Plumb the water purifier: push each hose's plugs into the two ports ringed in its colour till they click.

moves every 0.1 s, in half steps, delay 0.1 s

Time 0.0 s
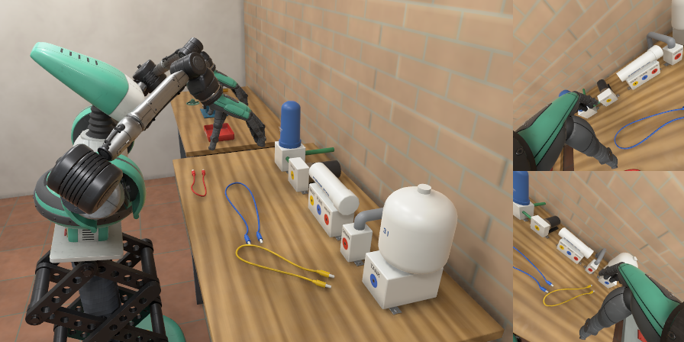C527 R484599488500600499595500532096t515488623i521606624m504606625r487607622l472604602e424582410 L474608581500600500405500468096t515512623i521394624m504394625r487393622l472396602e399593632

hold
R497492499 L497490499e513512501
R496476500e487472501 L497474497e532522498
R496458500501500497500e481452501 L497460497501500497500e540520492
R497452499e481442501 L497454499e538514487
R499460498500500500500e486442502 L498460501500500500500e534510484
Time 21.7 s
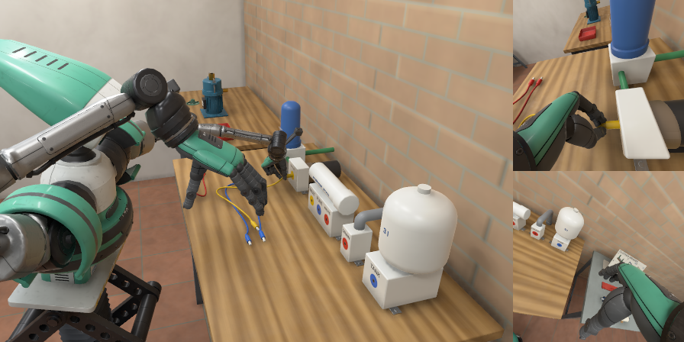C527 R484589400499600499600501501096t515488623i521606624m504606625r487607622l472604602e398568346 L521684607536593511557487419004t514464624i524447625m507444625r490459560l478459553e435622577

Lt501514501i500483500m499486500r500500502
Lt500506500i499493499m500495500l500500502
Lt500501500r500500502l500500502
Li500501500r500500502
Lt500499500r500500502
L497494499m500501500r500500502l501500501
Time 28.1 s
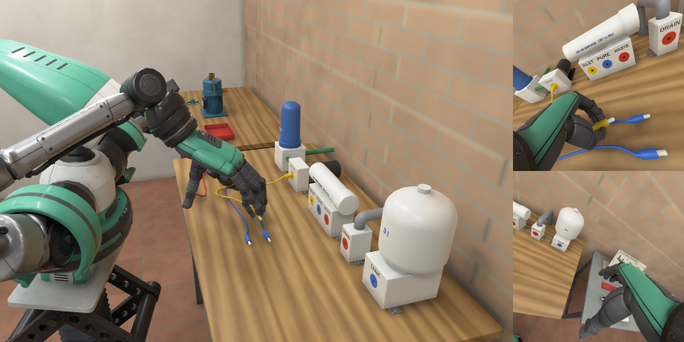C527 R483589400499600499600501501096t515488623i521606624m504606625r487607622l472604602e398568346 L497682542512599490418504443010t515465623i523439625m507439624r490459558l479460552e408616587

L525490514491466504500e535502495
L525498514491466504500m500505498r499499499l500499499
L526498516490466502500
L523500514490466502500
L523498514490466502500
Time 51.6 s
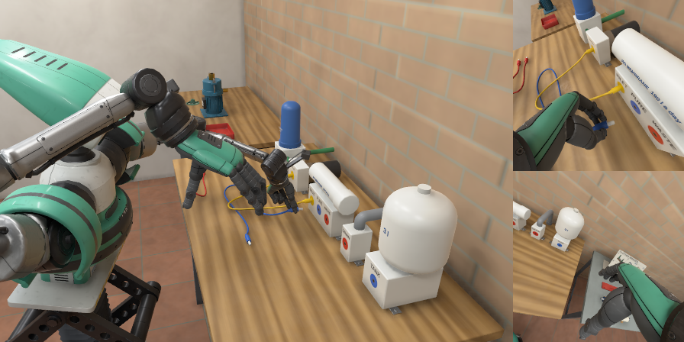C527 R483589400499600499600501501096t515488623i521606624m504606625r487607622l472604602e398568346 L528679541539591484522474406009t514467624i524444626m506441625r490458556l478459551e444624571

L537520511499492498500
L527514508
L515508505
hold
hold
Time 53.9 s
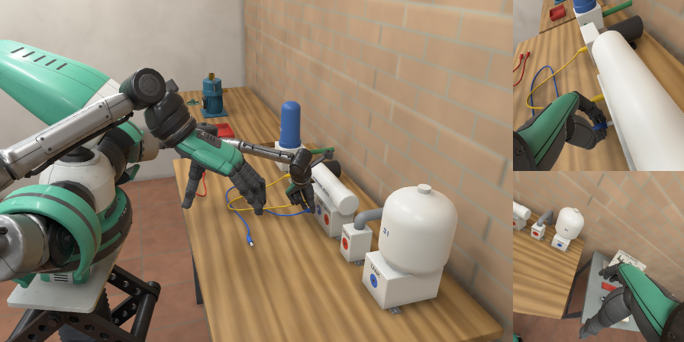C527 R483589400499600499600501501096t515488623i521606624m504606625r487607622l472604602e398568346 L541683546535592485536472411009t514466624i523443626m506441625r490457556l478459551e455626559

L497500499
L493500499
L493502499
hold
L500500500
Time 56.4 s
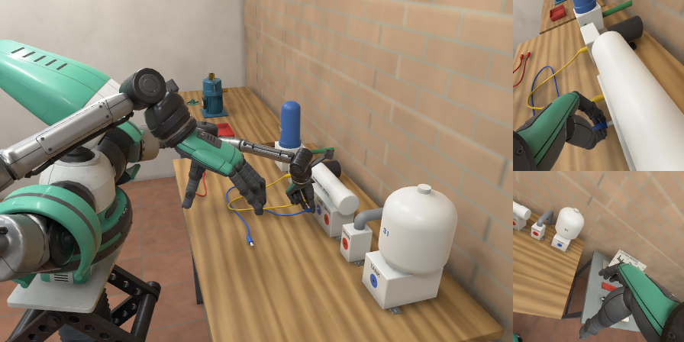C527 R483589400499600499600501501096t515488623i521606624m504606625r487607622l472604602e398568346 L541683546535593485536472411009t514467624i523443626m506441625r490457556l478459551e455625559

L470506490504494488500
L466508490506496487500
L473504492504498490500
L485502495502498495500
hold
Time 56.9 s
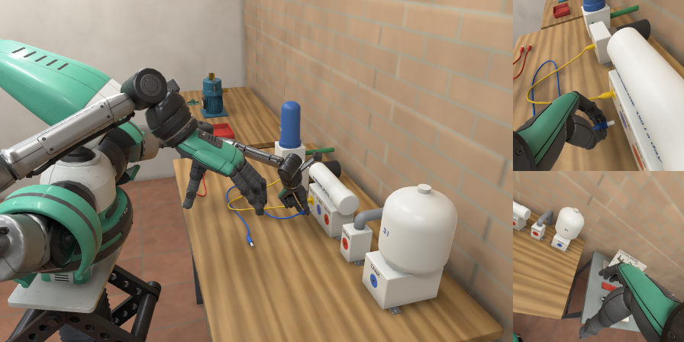C527 R483589400499600499600501501096t515488623i521606624m504606625r487607622l472604602e398568346 L535684544544589490536472411009t514467624i523443626m506441625r490457556l478459551e450626565

hold
hold
hold
hold
hold
L510498503498502505500
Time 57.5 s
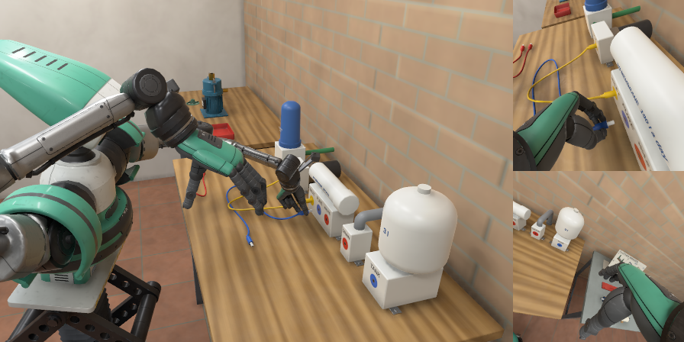C527 R483589400499600499600501501096t515488623i521606624m504606625r487607622l472604602e398568346 L535684544544589490536472411009t514467624i523443626m506441625r490457556l478459551e450626565

L517496506497504510500
L520494507496504512500
L517494504496504512500
L515496505
L510498503
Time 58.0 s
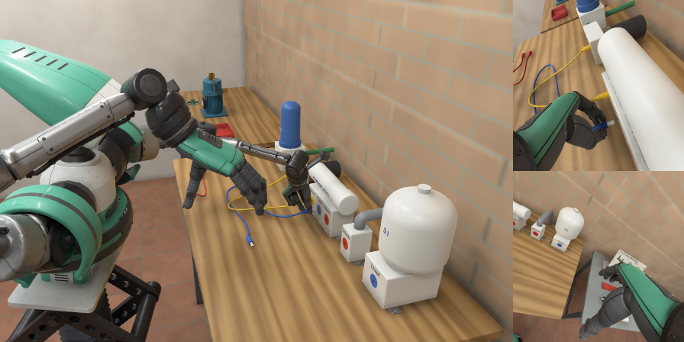C527 R483589400499600499600501501096t515488623i521606624m504606625r487607622l472604602e398568346 L539683545535593486536473411009t514467624i523443626m506441625r490457556l478459551e454626560

L508498503
L507498501
L507500501
L507500501
L505498502
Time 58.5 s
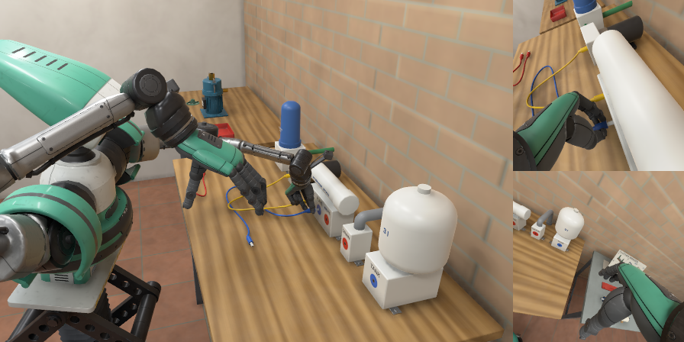C527 R483589400499600499600501501096t515488623i521606624m504606625r487607622l472604602e398568346 L541683546535593486536473411009t514467624i523444626m506441625r490457556l478459551e454626559

L504498500
hold
hold
L497500499
L493498499
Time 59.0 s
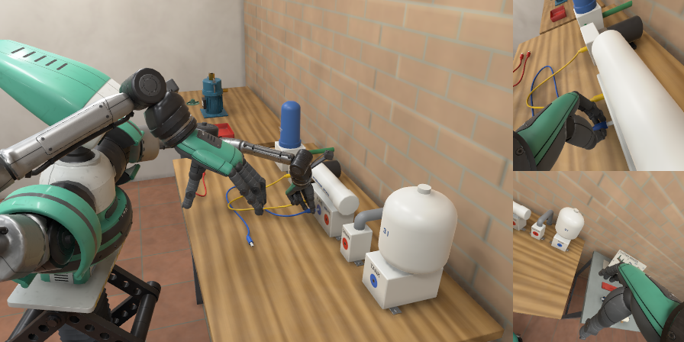C527 R483589400499600499600501501096t515488623i521606624m504606625r487607622l472604602e398568346 L541683546535592486536473411009t514467624i523444626m506441625r490457556l478459551e455626559

L493500499
L496502500
L500502500
L503500501
L505498502
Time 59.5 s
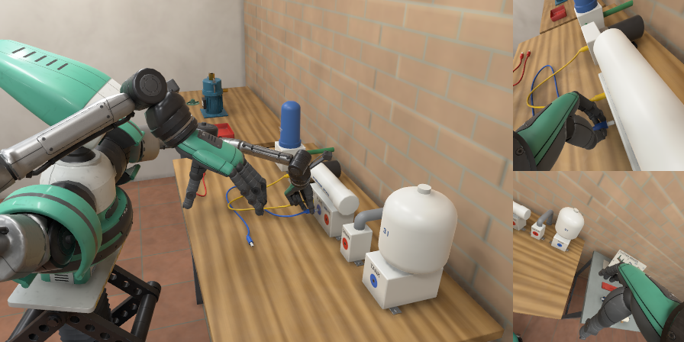C527 R483589400499600499600501501096t515488623i521606624m504606625r487607622l472604602e398568346 L540684546535592486536473411009t514467624i523443626m506441625r490457556l478459551e454626560

L507498501
hold
L503500501
hold
hold
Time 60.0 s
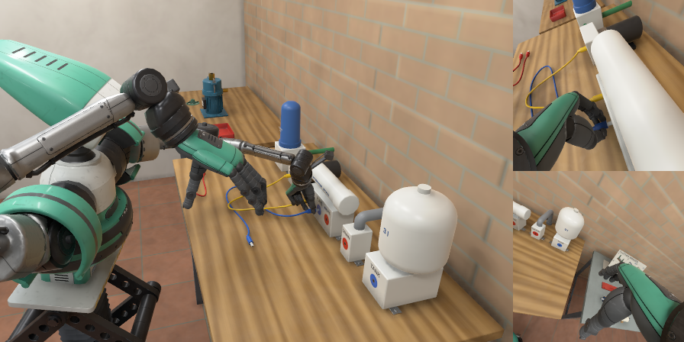C527 R483589400499600499600501501096t515488623i521606624m504606625r487607622l472604602e398568346 L542683546535592486536473411009t514467624i523443626m506441625r490457556l478459551e455626559

L503498501t505477492i498514494m499512494
L507498501t506473489i497516493m499514493
L510498503
L512500504t507472489
L514500503
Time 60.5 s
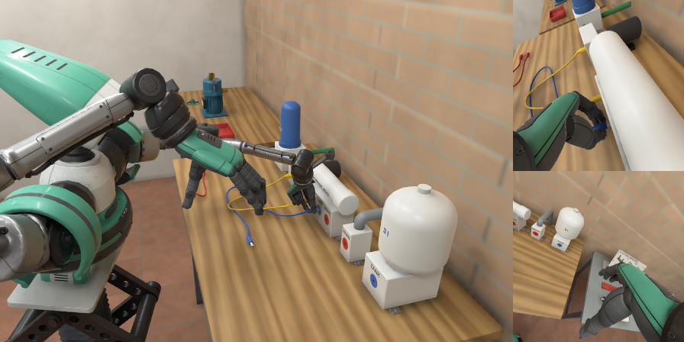C527 R483589400499600499600501501096t515488623i521606624m504606625r487607622l472604602e398568346 L543683547535593486536473411009t513467624i522444626m505442625r490457556l478459551e456626558

L514500503t506479492i499512495m500511495
L509500501t502493498i500504499m500504499
L506498500t500501500i500499500m500499500
L503500497t501501500i499498500
L500500494t501502500i499498500m500499499
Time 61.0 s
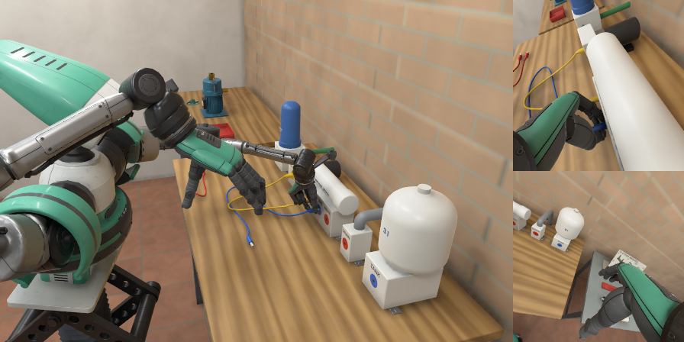C527 R483589400499600499600501501096t515488623i521606624m504606625r487607622l472604602e398568346 L544683547535593486536473411012t512468624i523442626m505439626r490457556l478459551e456626557

L491502493500492500500t501502500i499498500m500499500e499496503
L481504490502482499500t501505500i500494500m500495500r500501501l500501501e497494503
L477504490502478499500t501505500i500490499m500493499r500502504l501502503e498502501
L477502492502476499500t501500500i501496499m501497499r500501503l501502505
L477502492502476499500t501499500i501499500m501500500r500501502l500500504
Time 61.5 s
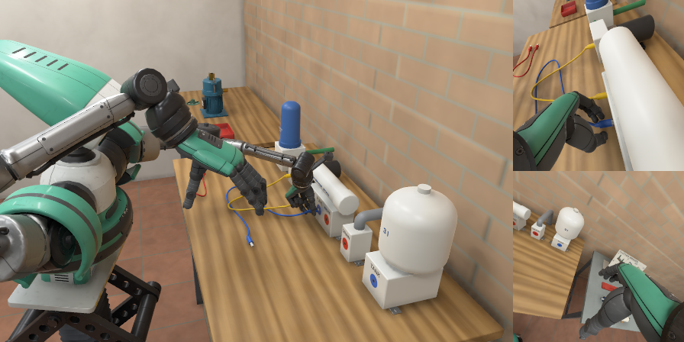C527 R483589400499600499600501501096t515488623i521606624m504606625r487607622l472604602e398568346 L540684545538592493549474417025t514473624i523433625m506433625r490459559l479461554e456626557

L477504492502478499500t501496500i501503500r500501507l500500506
L487504494502486499500t501494500i501505500m500504500
Lt501495500i500505500m500505500
Lt501496500i500505500m500505500
Lt500501500i500505500m500506500
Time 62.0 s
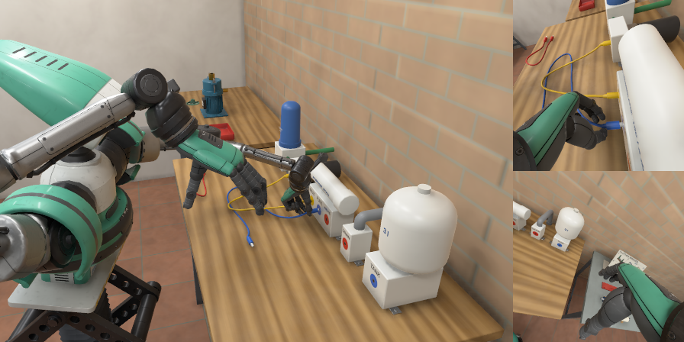C527 R483589400499600499600501501096t515488623i521606624m504606625r487607622l472604602e398568346 L537685544539592498557474422015t515467625i524440626m507436626r490460566l478461560e456627557

Li500506500m499507499
L502498499i500506500m499508499
Li500506500m499508499
Li500506500m500503499
Li500506499m500502498
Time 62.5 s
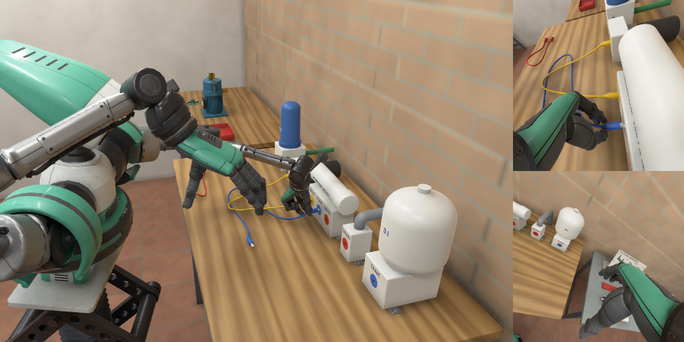C527 R483589400499600499600501502096t515488623i521606624m504606625r487607622l472604602e398568346 L537685544539592498557474422010t515469625i524448626m506440627r490460566l478461560e456627557

Lt501494499i499503499m500507497
Lt502483495i497507497m499513495r500500498l501500498
Lt503473490i496512494m499518492r500500497
Lt503471488i496514493m499518491r500500497l501500497
L503500501t505461480i494519490m498522488r500500497
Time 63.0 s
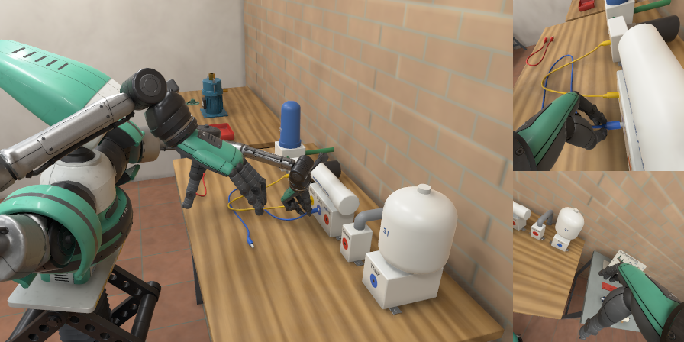C527 R483589400499600499600501501096t515488623i521606624m504606625r487607622l472604602e398568346 L537685544539592498557474422004t515466624i525450625m508443626r490460564l479461558e456627557

Lt506458476i493521489m496523487r500500497l501500498
L506498504t506457475i492522488m496523486r500500497l501500498
L510498504m497523486r500500497l500500498
L514498507i493524488l500500498
L518498508t507458475m498524486r500499497l500500498
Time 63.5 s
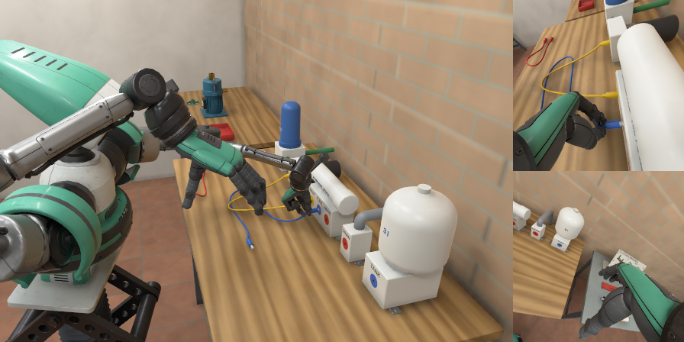C527 R483589400499600500600501501096t515488623i521606624m504606625r487607622l472604602e398568346 L537685544538592498557475422002t515464623i524449626m507445625r490460560l479460554e457627556

L520498507i492525487l500499498
L523498508t507458476l500499498
L525498509r500499499
L525500507
L525500509i491526486m498524485r500499499l500499499
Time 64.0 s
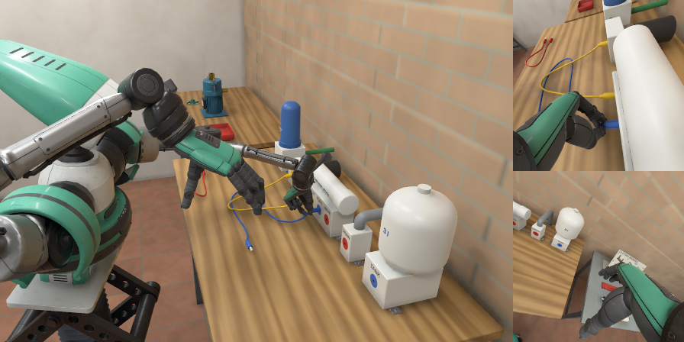C527 R483588399500600500600500502096t515488623i521606624m504606625r487607622l472604602e398568346 L539685545537593498557475422001t514463623i524449626m506446625r490459557l478459552e458627554

L525500509
hold
Lt507458475r499498499
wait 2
L515500505
L503500503
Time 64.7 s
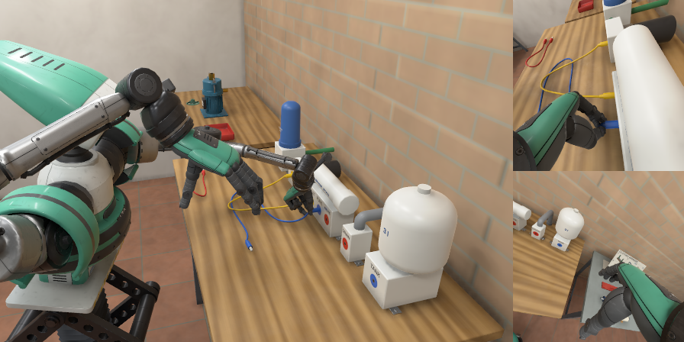C527 R482588399500600500600500501096t515488623i521606624m504606625r487607622l472604602e398568346 L539685545537593498557475422000t514462623i524448626m506446625r490457556l478458551e458627553

L498500501
L495498498t507459477i491525487m498523486
Lt505469485i494516492m499515491r500501502l500501501
Lt501494497i499497499m500498497r500503504l501501503
Lt501511501i499485500m502487500r500503510l501503506
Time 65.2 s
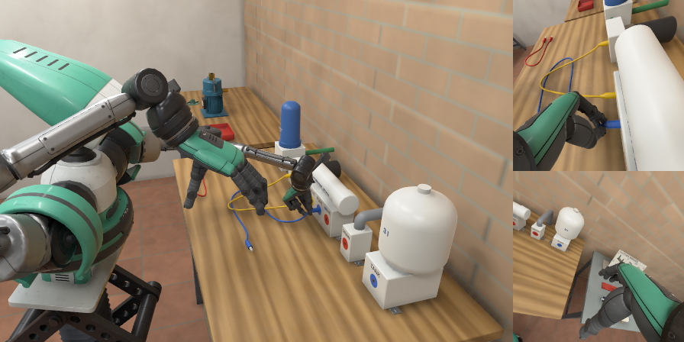C527 R484589400499600499600501501096t515488623i521606624m504606625r487607622l472604602e398568346 L538685545539592498557475422000t513463623i527450625m502446625r490458557l478459552e457627556

Lt503513501i498481500m503485500l501502507
Lt503514502i499483500m503487501
L498500501t501506501i499493500m501494501
Lt500501500m501500500
Lm499502500
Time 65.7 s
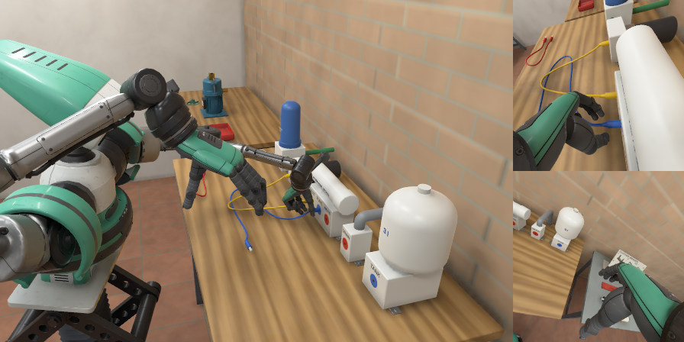C527 R483589400499600499600501501096t515488623i521606624m504606625r487607622l472604602e398568346 L538685544539592498557474422033t516477625i524430625m507429625r490460566l479461559e457627556

hold
L498494501
L487478501
L473460498500502500500
L449454491501510502500e472478542
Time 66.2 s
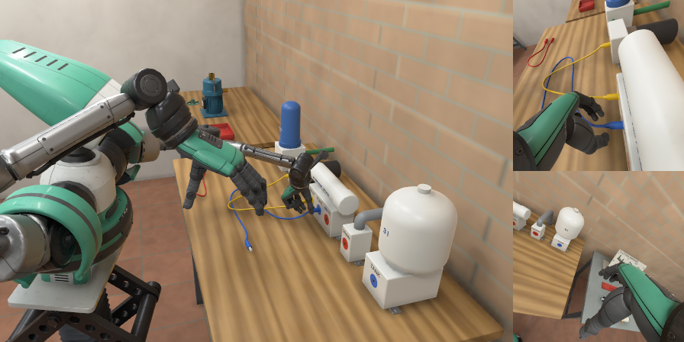C527 R484589400499600499600501501096t515488623i521606624m504606625r487607622l472604602e398568346 L536682544539592498557474422031t515476624i524430625m506430625r490460566l479461559e456627557

L432458482501522504500
L432474476505538507500
L446488472506550509500
L456498472508556510500
L458500472508556510500
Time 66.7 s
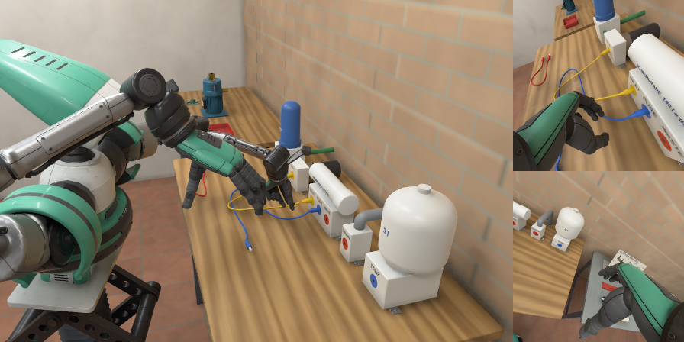C527 R483589400499600500600501501096t515488623i521606624m504606625r487607622l472604602e398568346 L520674537532594489526480406031t515476624i524430625m506430625r490460566l479461559e445623570

L458500472509556507500
L458500472509556505500e471488525
L460500471509556505500e472486522
L460500471510556504500
L460500471512556502500
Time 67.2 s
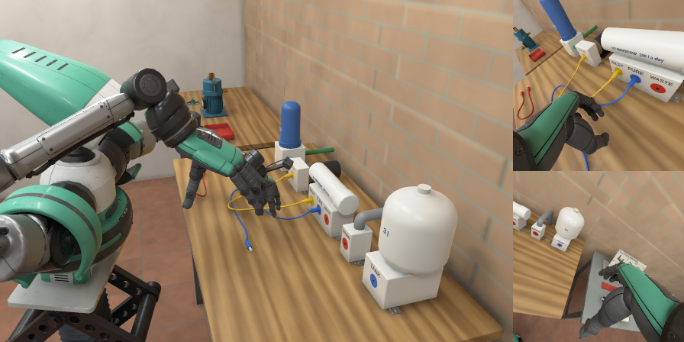C527 R483589400499600499600501501096t515488623i521606624m504606625r487607622l472604602e398568346 L509674530519597484476489403031t515476624i524430625m506430625r490460566l479461559e438620576

L458502472512556502500
L458500470511556500500
L458500470511556500500
L458500470510554498500
L458502472509554496500
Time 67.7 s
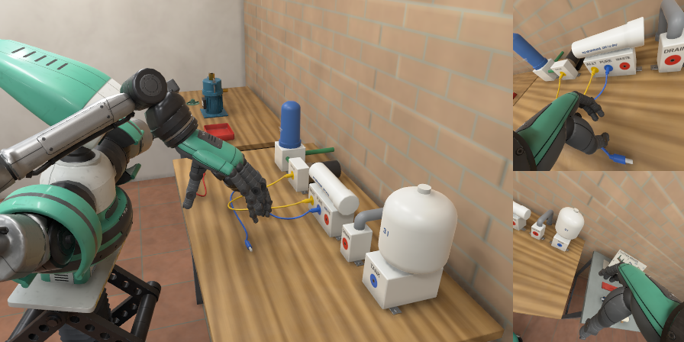C527 R483589400499600500600501501096t515488623i521606624m504606625r487607622l472604602e398568346 L498675521512598487431499427031t515476624i524430625m506431625r490460566l479461559e428619581

L460504471509554496500
L463510472507550497500
L469524478505538496500
L477534486503528497500
L488536492502516499500
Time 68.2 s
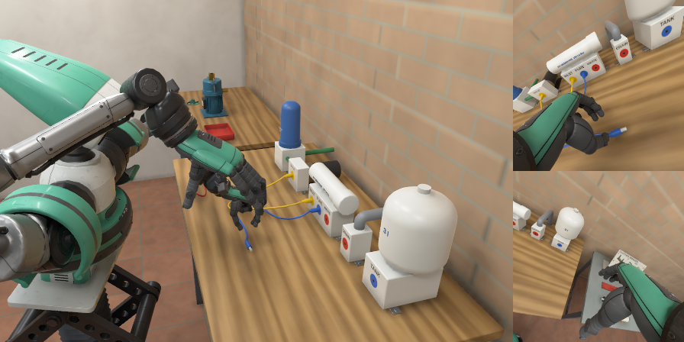C527 R483589400499600500600501501096t515488623i521606624m504606625r487607622l472604602e398568346 L489680515510599490408505460031t515476624i524430625m506431625r490460566l479461559e420620584

L497530499
L500518500
hold
hold
hold
hold
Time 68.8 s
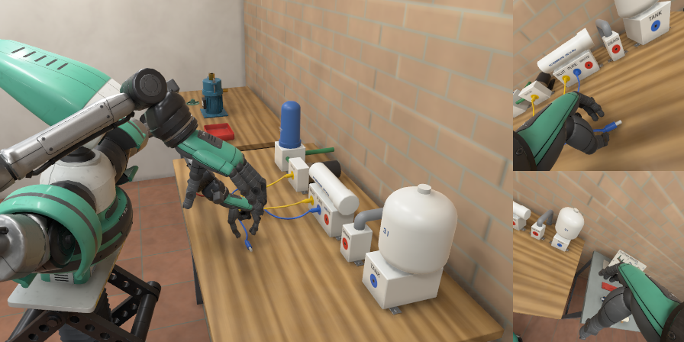C527 R483589400499600499600501501096t515488623i521606624m504606625r487607622l472604602e398568346 L488684515510599489407505463031t515476624i524430625m506431625r490460566l479461559e419621584

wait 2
L506516498499500498500t500498500i500502500m500501500
L510532494t500490498i499506499m500505498r500500498l500499499e519506493
L510538494t500498500i500502500m500501500r501500500l500500501
L507532495t501490498i499505499m500505499r500500498l500500499
L501528497t500504501i500498500m500499501r500500501l500500501
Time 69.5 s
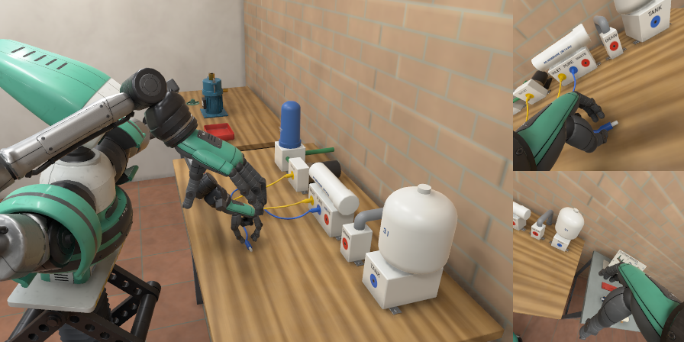C527 R483589400499600499600501501096t515488623i521606624m504606625r487607622l472604602e398568346 L490690514510599489407506463022t515471623i524434625m506433625r490460565l479461559e422622583

L499522498
L500512500m500497501
hold
Lt500503501
hold
Lt500500501i500501500m500503500
Lt500497501i500504501m500505500
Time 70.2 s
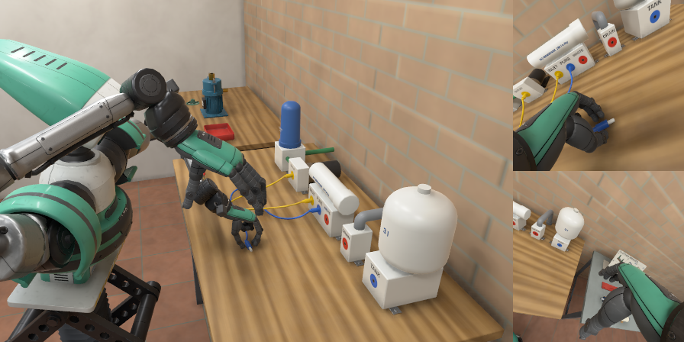C527 R483589400499600499600501501096t515488623i521606624m504606625r487607622l472604602e398568346 L491693514511599489407506463025t515472624i523432625m506432625r490460566l478461560e423624582

L497502499t500496500i500504500m500505500
L500502500t500495500i500505500m500505500
Lt500495500i500506500m500505500
Lt500495500m500505500
L500500500t500494500i500505500m500505500
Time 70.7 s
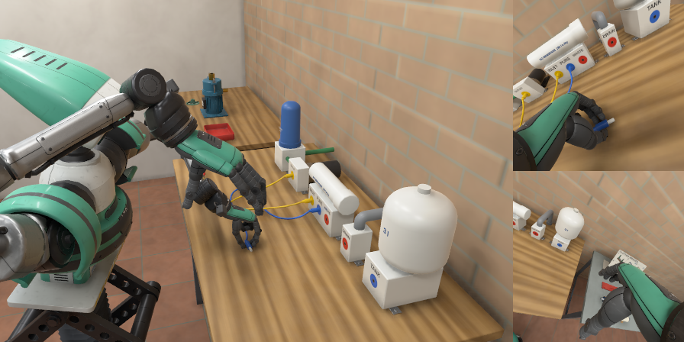C527 R483589400499600500600501501096t515488623i521606624m504606625r487607622l472604602e398568346 L490693514510599489407506463013t515468625i524439626m506440626r490460566l478461560e424624582

L500496500t500499499i500506499m500500499
L500490500t500493498i500503499m500503498
L502472499t501485495i499505498m500507497r500499498l501500498
L506452500t503477492i498508497m500510496r500500497
L523440499i498509496m499510495r500500497l501499497
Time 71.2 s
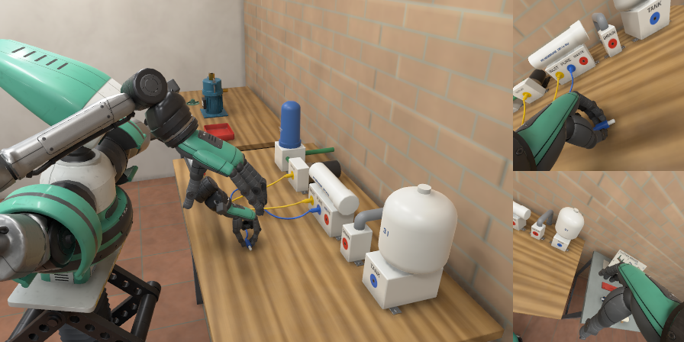C527 R483589400499600499600501501096t515488623i521606624m504606625r487607622l472604602e398568346 L491689513510599489407506463010t515467625i524442626m507441626r490460565l479461559e423622583

L540440497i498510496m499511495r500500497
L549448493r500500497l501500498
L547462494r500500497l500500498
L537474496t502478492r500500497l500500498
L524482497
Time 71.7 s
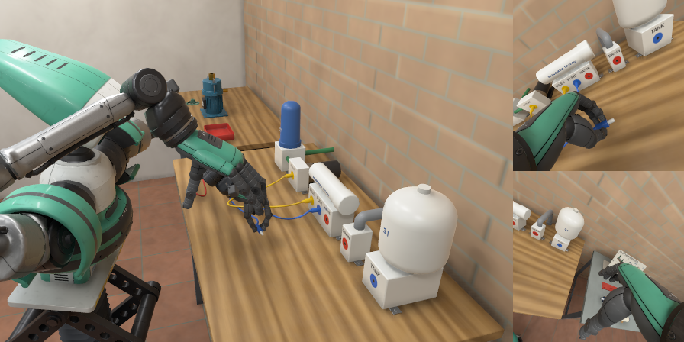C527 R483589400499600499600501501096t515488623i521606624m504606625r487607622l472604602e398568346 L500677512510599489407505462009t515466625i524442625m507442625r490460561l479460555e428620581

L513490499r500499497l500499498
L504496500
hold
Lt503479492r500499499l500499498
B500501499
B500500490
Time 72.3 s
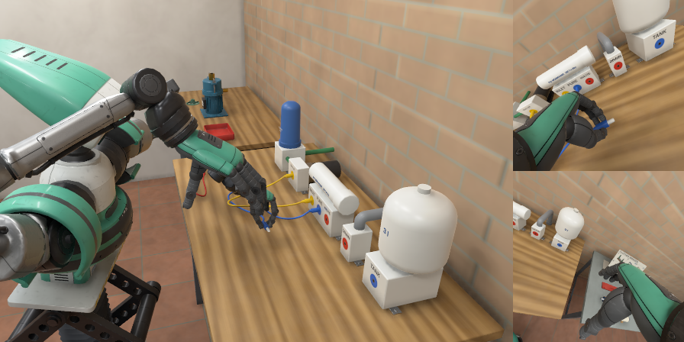C527 R483589400499600499600501501096t515488623i521606624m504606625r487607622l472604602e398568346 L504675512510599489407506462009t515466625i524442625m507442625r490459557l478459552e430620580

Lr499499499 B500498473
B501496455
B501496443
B501496438
B501496441
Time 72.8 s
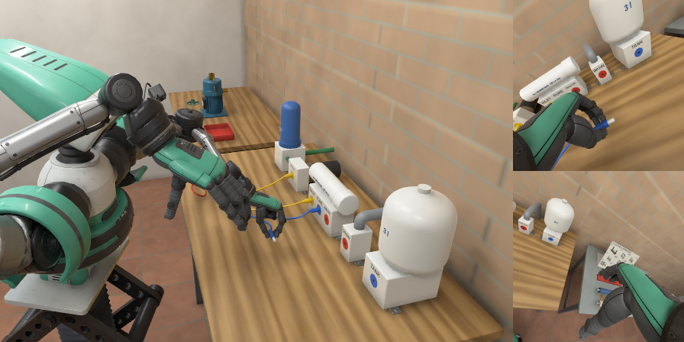C527 R476589388499600499599501490096t515488623i521606624m504606625r487607622l472604602e385568344 L509675497509599488404506474009t515466624i524442625m507442625r490458556l478458551e444620573

B501496452
B500498469
B500499487
hold
hold
